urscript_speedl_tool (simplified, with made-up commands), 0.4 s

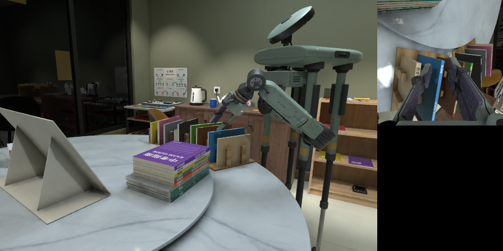R 128 203 1007, -51 76 40, -50 -64 58, 31. Base. Camera 379, 0 21 98, 100 -1 0

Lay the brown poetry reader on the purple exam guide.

speedl(in_tool([-0.148, 0.108, 0.076, 0.66, -0.18, 0.25]), a=5)
rq_move(189)
set_base([0.000, 0.000, 0.000])
